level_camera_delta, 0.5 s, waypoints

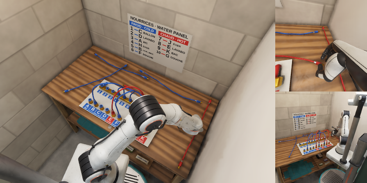R 305 1093 532, -31 93 21, 88 20 43, 10, tips 24 44 155, 25 89 157, 8 62 105, -14 57 94, -31 56 84. Base. Camera 1124, 0 80 59, 100 0 0

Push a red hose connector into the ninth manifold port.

R500494500500500500499t500500500i500500500m500500500r500500500l500500500 B500500500
